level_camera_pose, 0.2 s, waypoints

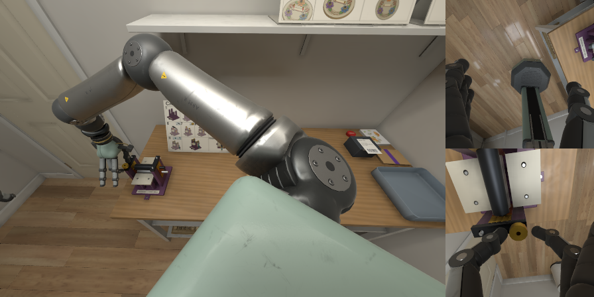R -422 523 373, 0 100 -3, -7 -3 -100, 32, tips 0 -26 145, 23 98 134, 0 24 146, -23 102 130. L -547 331 84, 0 100 0, 59 0 81, 126, tips 0 76 145, 23 -74 147, 0 -74 147, -23 -74 147. Base. Head -54 48. Camera 703, 0 74 67, 100 0 0
R394631343500600497493497400032t500500500i500500500m500500500r500500500 L363583271500600500559500581126t500500500i500500500m500500500r500500500 B500500500 E500500

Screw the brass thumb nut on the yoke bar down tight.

R395631343501600498540498408032i500504496
